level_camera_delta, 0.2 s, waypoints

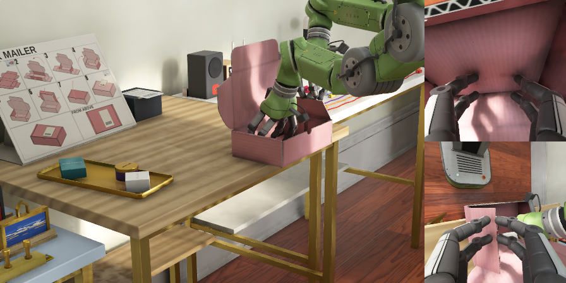R 244 405 1689, -18 86 -49, -59 -49 -64, 6, tips 19 -15 143, 18 7 141, -18 9 142, -18 -13 142. L 130 512 1646, -23 93 29, -77 1 -64, 61, tips 18 40 146, 18 -37 145, -18 -37 146, -18 37 146. Base. Camera 1316, -1 29 96, 100 3 0

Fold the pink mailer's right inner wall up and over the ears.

R531494533500500501535t500484504i500523505m500522505r500475506 L502519495500501500485t501497501i500501501m500501501r500499501
